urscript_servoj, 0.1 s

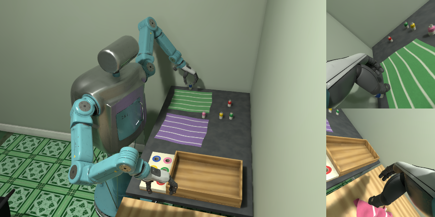R joints 64 44 -19 90 69 -94 -16, 576 -323 210, 0 0 -100, 79 61 0, 65, tips 15 7 125, 21 87 125, 4 87 125. L joints 46 141 -96 122 73 2 40, 177 611 106, 0 -1 -100, -85 -53 0, 38, tips 15 -20 124, 21 -73 125, 4 -74 125. Torso joints 251. Base. Camera 982 -846 1072, -48 66 -58, 83 56 -4
servoj([1.1222, 0.7628, -0.3260, 1.5649, 1.1976, -1.6431, -0.2775]) # right
rq_move(83) # right
set_thumb([0.015, 0.007, 0.125]) # right
set_index([0.021, 0.087, 0.125]) # right
set_middle([0.004, 0.087, 0.125]) # right
servoj([0.7994, 2.4570, -1.6757, 2.1258, 1.2683, 0.0368, 0.6985]) # left
rq_move(153) # left
set_thumb([0.015, -0.020, 0.124]) # left
set_index([0.021, -0.073, 0.125]) # left
set_middle([0.004, -0.074, 0.125]) # left
set_torso([0.251])
set_base([0.000, 0.000, 0.0000])

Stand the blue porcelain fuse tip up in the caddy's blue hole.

rq_move(82) # right
set_middle([0.004, 0.088, 0.125]) # right
servoj([0.7187, 2.3962, -1.7578, 1.9830, 1.2711, 0.1761, 0.7568]) # left
set_base([0.000, 0.000, 0.0001])
